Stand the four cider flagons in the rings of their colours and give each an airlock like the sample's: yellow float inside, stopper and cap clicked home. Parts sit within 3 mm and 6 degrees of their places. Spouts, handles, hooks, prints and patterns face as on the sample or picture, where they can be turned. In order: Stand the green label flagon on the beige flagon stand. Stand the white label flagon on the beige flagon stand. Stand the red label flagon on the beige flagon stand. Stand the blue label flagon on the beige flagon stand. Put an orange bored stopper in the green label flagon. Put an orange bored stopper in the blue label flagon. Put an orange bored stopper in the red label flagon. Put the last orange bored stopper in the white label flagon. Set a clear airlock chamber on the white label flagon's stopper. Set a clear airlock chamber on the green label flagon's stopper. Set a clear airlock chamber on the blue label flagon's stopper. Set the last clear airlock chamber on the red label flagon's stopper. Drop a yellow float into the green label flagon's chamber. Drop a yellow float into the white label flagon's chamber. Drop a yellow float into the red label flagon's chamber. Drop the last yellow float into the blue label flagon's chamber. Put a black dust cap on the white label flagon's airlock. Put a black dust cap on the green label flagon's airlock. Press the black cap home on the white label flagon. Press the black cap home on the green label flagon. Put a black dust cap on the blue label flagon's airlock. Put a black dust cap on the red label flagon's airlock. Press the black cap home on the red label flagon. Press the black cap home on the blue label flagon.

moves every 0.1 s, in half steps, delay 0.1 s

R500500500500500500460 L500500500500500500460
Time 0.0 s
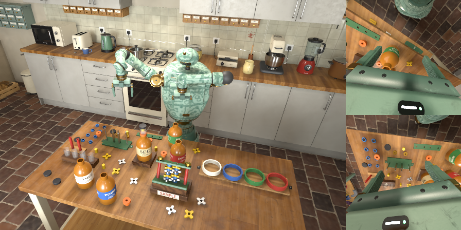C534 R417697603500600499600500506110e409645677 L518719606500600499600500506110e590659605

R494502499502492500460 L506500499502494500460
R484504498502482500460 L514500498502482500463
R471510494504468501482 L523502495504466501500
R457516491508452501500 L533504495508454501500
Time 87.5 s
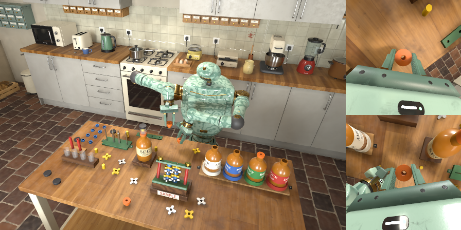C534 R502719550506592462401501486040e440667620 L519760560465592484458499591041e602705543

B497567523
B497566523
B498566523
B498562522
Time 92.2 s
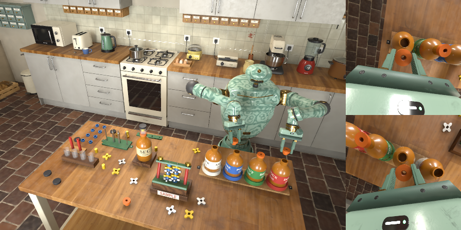C534 R594720511512592464405500469040e534665579 L662721493488592463404500529041e729683551

R511504469500498500500 L488502472
R512508459 L488504462
R514510458 L488506462
R510516471498500498500 L492512474
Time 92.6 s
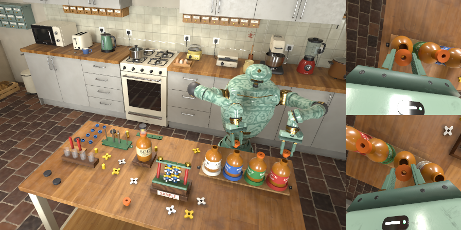C534 R596721505512593464405500468040e537666574 L660721488488592463404500529041e724684550

R504522486 L496520487
R501522496 L496522497500500500500
R502518500 L498518500
R500512502 L500510502
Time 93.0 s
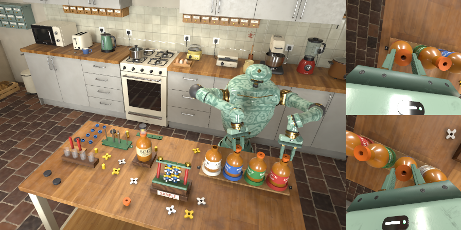C534 R598726501513592464405501468040e539668571 L659725484488592463404500529041e721686549

hold
L502500502
hold
R502498502 L500500502
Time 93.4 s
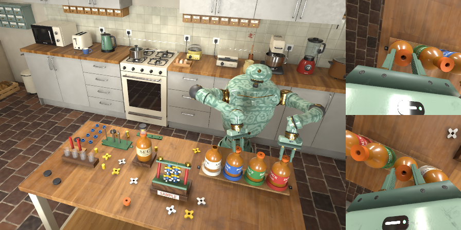C534 R597727500513592464405501468040e539669571 L659727484488592463404500529041e722687549

R502508502 L500508502
R502516502 L500518500
R500520500 L500520500
R500518498 L498518500
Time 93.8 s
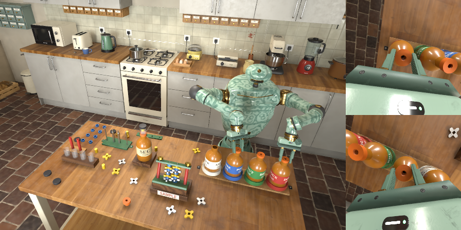C534 R598730501513592464405501468040e538669570 L659729484488592463404499529041e722688548

R502522498 L498524498
R502526498 L498530498
R502528498
L496530497
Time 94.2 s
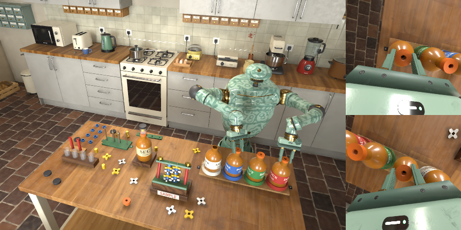C534 R597730501513591462405500468040e538670570 L659729484488592461404500529041e722689548

R503526496
hold
L496528497
R502520498 L498522500
R502514498 L498514500
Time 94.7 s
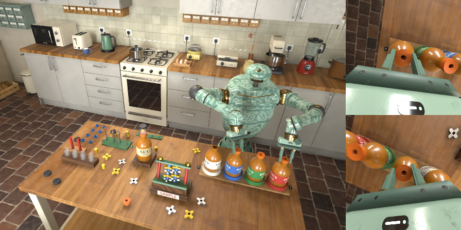C534 R597730501513591462405500468040e538670570 L659729484488591461404500529041e722689548

R502506500 L498508502
R502500500 L498500502
R502496502 L500498502
R502494502 L500494502
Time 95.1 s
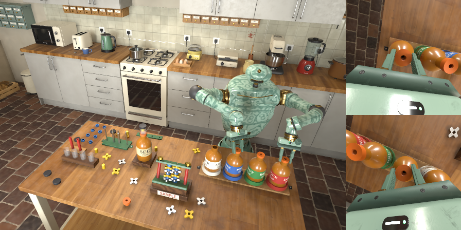C534 R597730501513592463405500468040e538670570 L659729484489592463404500529041e722689548

hold
hold
R502494502500500500518 L499494504500500500517
hold
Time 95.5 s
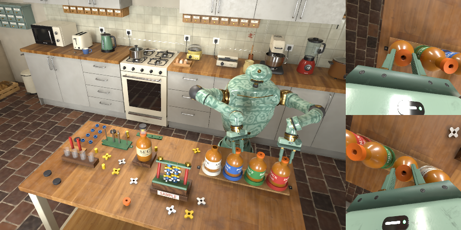C534 R597730501513592463405500468040e538669571 L659729484489592463404500529041e722688548

hold
hold
R498492500 L500494500
R500474502 L500474500
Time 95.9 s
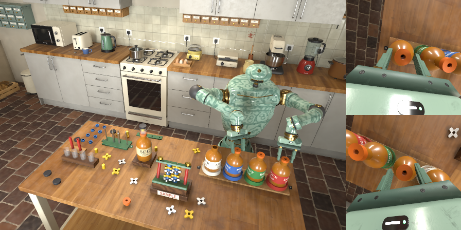C534 R598729501513592463405500468058e539669571 L659729484489592463404500529058e722688548

R500454502 L500456502
R500440502 L502444502
R500430500e509478509 L512448502500496500500
R500418500e513474510 L527460506500492502500
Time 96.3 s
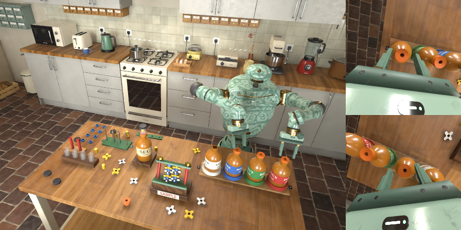C534 R597718501513592463405501468058e539665572 L659718484489592463404500528058e720683549

R502424502e515474508 L545476511498488502500
R502440502500500502500 L560488515496486499500
R500464502 L576500520496482499500
R500486500 L590502522496478501500e577508524
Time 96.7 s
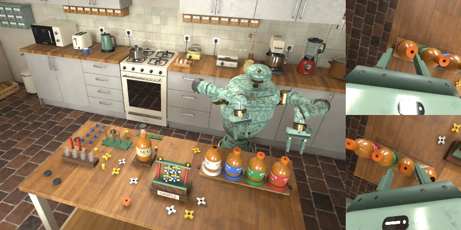C534 R598703501513592463405500468058e542660575 L670714487492591460402500519058e728680552

L600502523496474501500e580510530
L603504526496474499500e577510536
L605502528496474499500e575506542
L605502526496474499500
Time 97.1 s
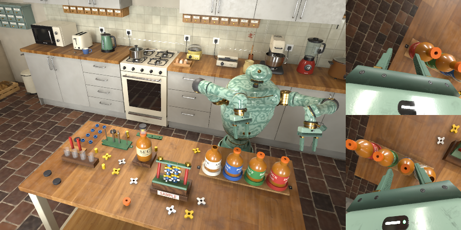C534 R598702501513592464405500468058e543659575 L692715492499590456400499500058e746682559

L607502526496472497500
L607502526496472497500
L603502526496474497500
L603504526496474497500
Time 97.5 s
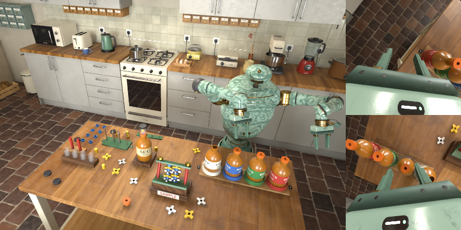C534 R598702501513592464405500468058e543659575 L716715497509588453402499479058e761683570

L605502526496474497500
L607500528496472497500
L605502528496472497500
L603502526496474497500
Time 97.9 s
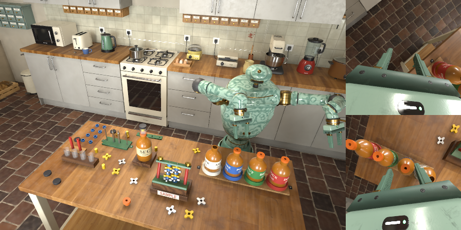C534 R598702501513592464405500468058e543659575 L739716503520586453409499460058e772686582

L603502526497474495500
L607502528495472495500
L605502528495474495500
L603500528497474495500
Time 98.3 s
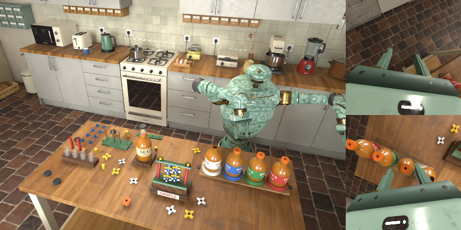C534 R598702501513592464405500468058e543659575 L763717509531584455419499442058e779690594

L605500528497474495500
L603502528497474495500
L605502528497472495500e509510532
L605502528497472495500e508506528
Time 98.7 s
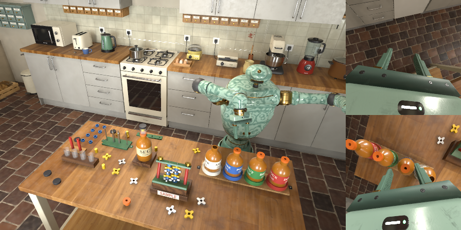C534 R598702501513592464405500468058e543659575 L786718516542582461432500427058e783694603

L603500528497474495500
L603502528497474493500
L605502530497474493500
L605500530497474493500
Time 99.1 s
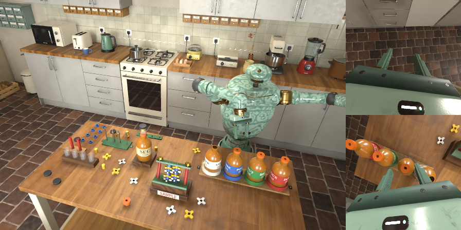C534 R598702501513592464405500468058e543659575 L807718521550580467446500416058e784696608

L603500530497474493500
L597500527499474494500
L578498520499480496500
L554498514499486496500
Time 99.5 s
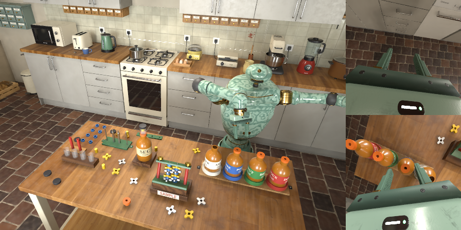C534 R598702501513592463405500468058e543659575 L831719528559578478466500406058e784697609

L533498509499492496500
L514498504
hold
L498498500
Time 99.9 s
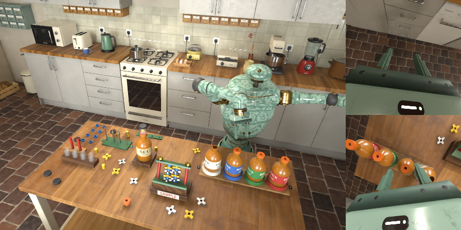C534 R598702501513592464405500468058e543659575 L838719530561577481470500405058e784697608

hold
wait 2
B501494494
B502484483
B502473472
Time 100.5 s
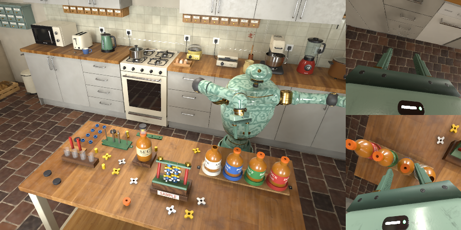C534 R597702501512592463405500468058e541659575 L837719529561577480470500405058e783697607

B503463462
B504455452
B504448445
B504442439
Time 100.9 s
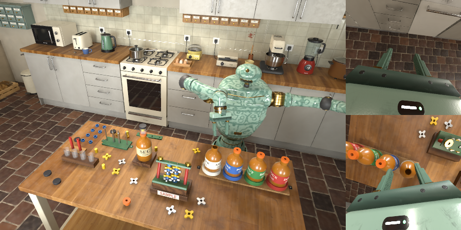C534 R564702506508592462402500480058e518659586 L806719506559577473459500409058e762697590

B504437434
B504435432
B504435433
B504436434
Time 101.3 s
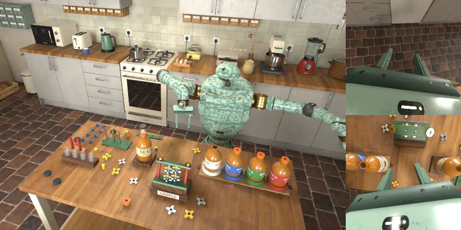C534 R510703524501592462400500499058e481659612 L747719477553576462442500419058e721697567

B504442439
B503447444
B503455452
B503464461
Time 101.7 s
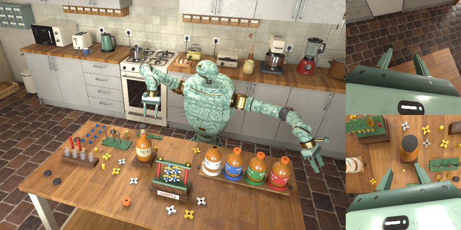C534 R462703552493592462402500518058e451659643 L686719460544576453427500431058e678697553

B503474472
B502485484
B501494494
B502498497
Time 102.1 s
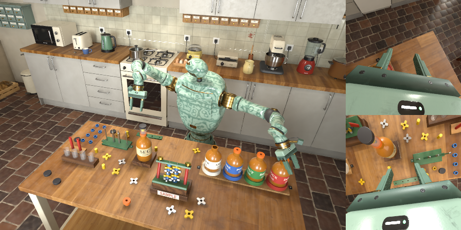C534 R442703568490592463404501527058e439659660 L656718456540576449421500438058e657697550

B504496495
B506493490
B509490486
B511487483
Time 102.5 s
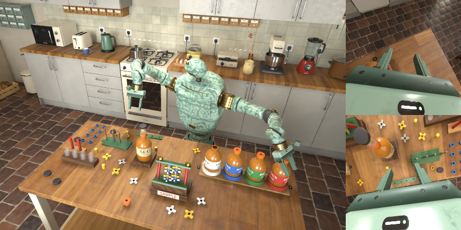C534 R439702569489592463404500529058e437659662 L651719454539577449420500440058e652697548

B513484480
B516482476
B518480473
B519478470
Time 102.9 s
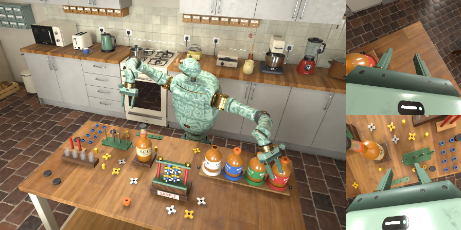C534 R424702577487592464406500535058e428659669 L629719448535576446417500445058e636697542

B520476468
B521475466
B523473464
B523472463
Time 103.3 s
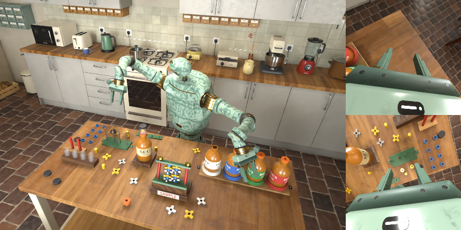C534 R406702588484592465410500543058e416659681 L598719442531576443412500452058e610697534

B524470461
B524471462
B524471461
B524471461
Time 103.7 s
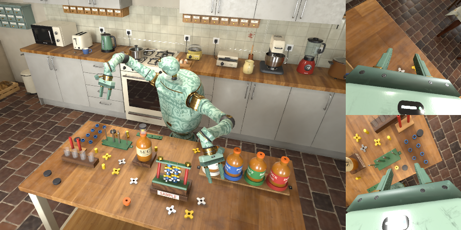C534 R379702608479592467416500554058e403659697 L551719438523576440407500464058e579697528

B525471461
B524472464
B523473464
B521474466
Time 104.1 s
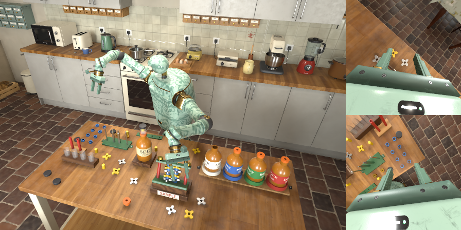C534 R357703629476592470423500564058e391659715 L508719440516576437403500475058e546697526

B520476468
B519478470
B517480473
B515482476
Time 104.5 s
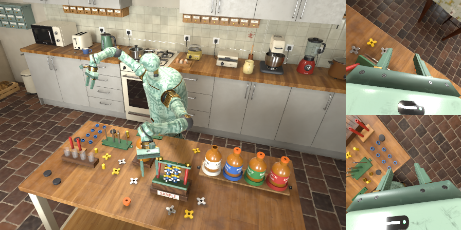C534 R341702649473592473430500571058e384659731 L471719446510576436401500485058e518697528

B513484479
B511487482
B510490486
B507492490
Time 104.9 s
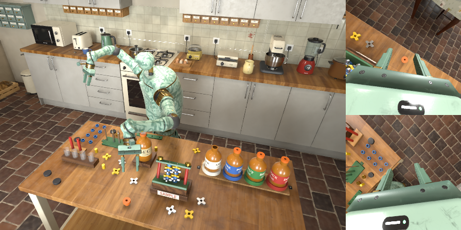C534 R331702663471592475435500576058e380659742 L448719452505576436400500492058e501697530

B504495493
hold
hold
hold
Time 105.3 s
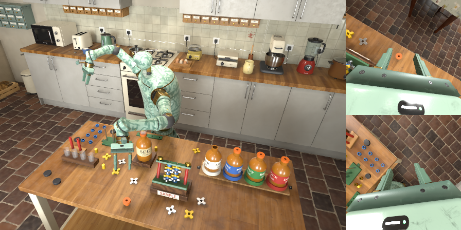C534 R328702668470592475436500577058e378659746 L440719454504576435400500494058e494697531

hold
hold
hold
hold
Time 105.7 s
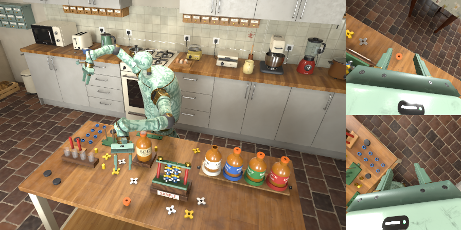C534 R329702668470592475436500577058e378659745 L441719454504576436400500494058e495697531

L502518500
L502540500498502500500
L502566500498504500500
L504588501498506500500
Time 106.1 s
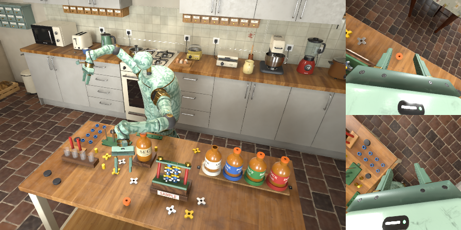C534 R329702668470592475436500577058e378659745 L441725454503576435400500495058e496699531

L504600499498506502500
L504604499498506502500
L504600501496508501500
L504592501
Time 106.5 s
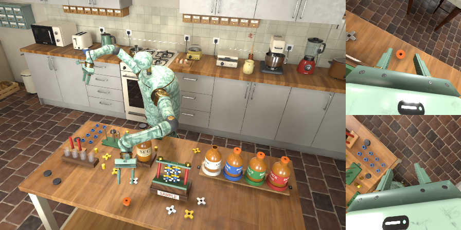C534 R329702668470592475436500577058e378659745 L441748453500574433400500500058e500703532

L504568501498504500500
L502546500500504500500
L502522502
L502506502
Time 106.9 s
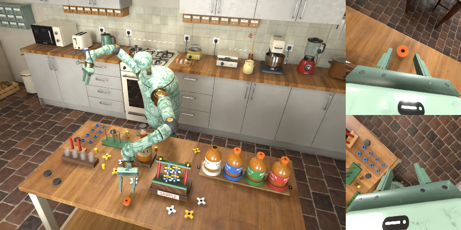C534 R329702668470592475436500577058e378659745 L442761453498573432400500502058e500705532

hold
L500498500
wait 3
L500506488498500500500
L498514473
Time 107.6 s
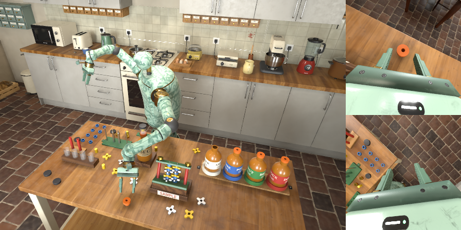C534 R329702668470592475436500577058e378659745 L442762453498573432400500503058e500705532

L497524467
L498530471
L500530484
L501532494
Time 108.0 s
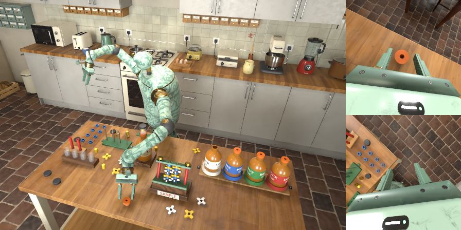C534 R329702668470592475436500577058e378659745 L441767446498573432400500503058e494707531

L500530500
L502524500
L502512500
hold
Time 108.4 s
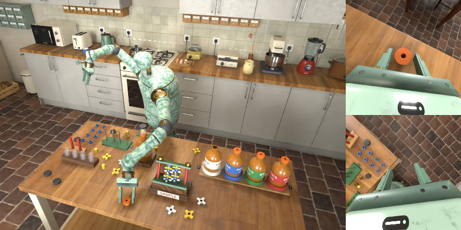C534 R329702668470592475436500577058e378659745 L441774446498573432400500503058e492709531

hold
L500500502500500500460
L500500502500500500460
L502498500500500500460
L502498500500500500490
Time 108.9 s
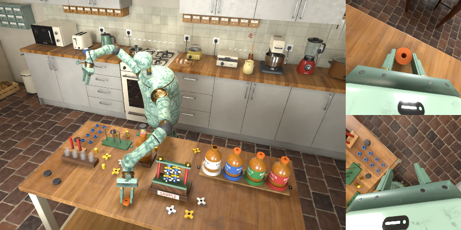C534 R329702668470592475436500577058e378659745 L441774446498573432400500503040e491709531

L500488500500500500490
L500472500500500500490
L500450502
L499428506498502500500
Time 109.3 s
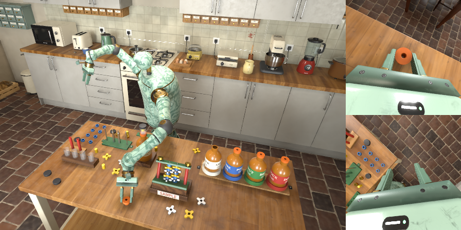C534 R329702668470592475436500577058e378659745 L441771446498573432400500503040e492708531

L496412512498506500500
L493404519500510500500
L490404525500514500500
L489404531500518500500
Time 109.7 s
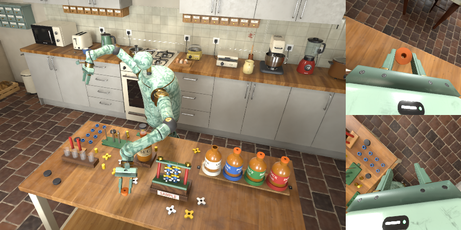C534 R329702668470592475436500577058e378659745 L440756448496573431400500506040e499705532

L489406535500518500500
L489404535500518500500
L487410532500518500500
L487416532500516500500
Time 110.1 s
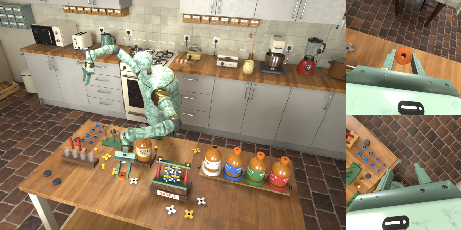C534 R329702668470592475436500577058e378659745 L438732456486572433402500521040e505703533

L490430527500514500500
L493448517500510500500
L496470512500506500500
hold
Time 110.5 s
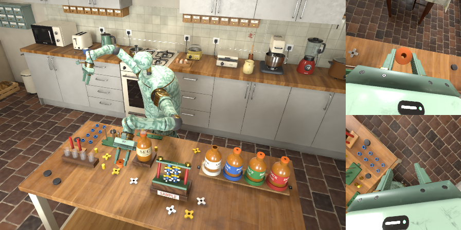C534 R329702668470592475436500577058e378659745 L436716462479572434405500531040e506701533

L500496500
hold
hold
B501499502
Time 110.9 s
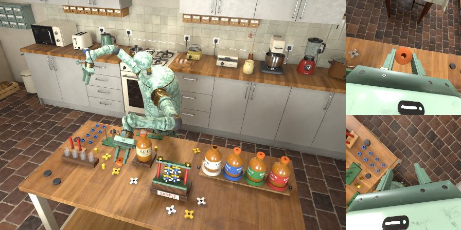C534 R329702668470592475436500577058e378659745 L435715462478572435405500532040e505701533

B502496509
B504491519
B507487530
B510483539
